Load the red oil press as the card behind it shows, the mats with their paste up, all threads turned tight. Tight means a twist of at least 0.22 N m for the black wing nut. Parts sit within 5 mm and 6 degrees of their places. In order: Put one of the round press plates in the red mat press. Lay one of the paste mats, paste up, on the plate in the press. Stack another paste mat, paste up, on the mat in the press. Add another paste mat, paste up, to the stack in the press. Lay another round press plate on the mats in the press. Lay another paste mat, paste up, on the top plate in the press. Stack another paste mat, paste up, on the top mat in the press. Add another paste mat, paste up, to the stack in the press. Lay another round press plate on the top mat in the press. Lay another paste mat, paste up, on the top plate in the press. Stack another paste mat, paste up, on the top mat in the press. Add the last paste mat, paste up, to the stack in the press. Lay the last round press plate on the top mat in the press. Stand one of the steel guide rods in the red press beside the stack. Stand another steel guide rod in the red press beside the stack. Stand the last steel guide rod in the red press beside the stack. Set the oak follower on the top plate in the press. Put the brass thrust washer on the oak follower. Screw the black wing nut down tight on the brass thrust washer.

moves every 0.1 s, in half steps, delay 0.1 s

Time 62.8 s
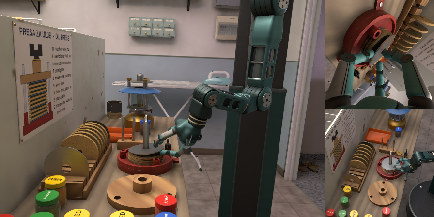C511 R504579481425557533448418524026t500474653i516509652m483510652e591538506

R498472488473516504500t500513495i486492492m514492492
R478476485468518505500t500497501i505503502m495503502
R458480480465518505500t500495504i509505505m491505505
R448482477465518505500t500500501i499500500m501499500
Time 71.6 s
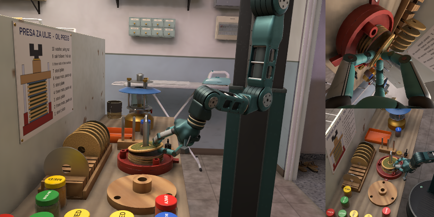C511 R501579483424555534449417523015t500479652i511506650m489507650e589538505

R534486485489504496500t500503500
R524474488483508504500t500501500i502501501m497502502
R506474488474512506500t500501501i502501501m498501501
R487482487467514506500i501501500
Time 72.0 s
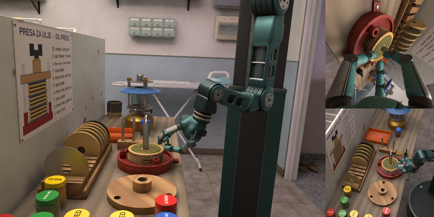C511 R506575480425559531451420535020t500481652i515509652m485509652e592538507

R469486484465516508500
R460486478465516508500
R451486478464516506500
R444486475462516507500
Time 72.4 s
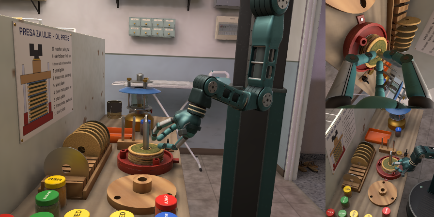C511 R498572476426563524460430560021t500481653i516510652m484509652e589538505

R437486476462516507500
R433486477463516504500
R427486482464516503500
R423486487464518503500
